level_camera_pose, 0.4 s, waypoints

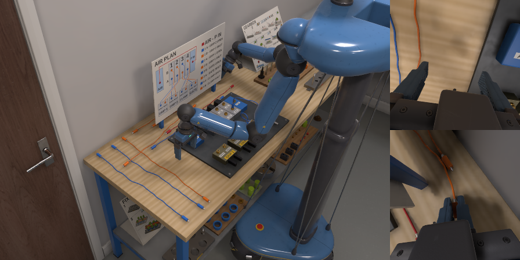R 156 1247 1885, -52 82 -25, -43 0 90, 11. L -22 1194 1209, 0 100 0, 65 0 76, 94. Base. Camera 1279, 1 66 75, 100 -2 0
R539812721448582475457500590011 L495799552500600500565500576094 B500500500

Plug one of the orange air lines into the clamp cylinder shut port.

R551804713447582479465501593000
